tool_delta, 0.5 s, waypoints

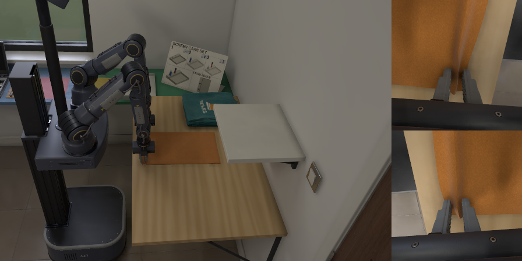R -153 1356 1335, -1 100 5, 99 0 13, 16. L -171 1356 1543, 0 100 -6, -99 -1 -12, 16. Base. Camera 2172, 6 64 76, 100 -9 0

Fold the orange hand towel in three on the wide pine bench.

R500499501499500500495 L500500502501500500495 B500500500
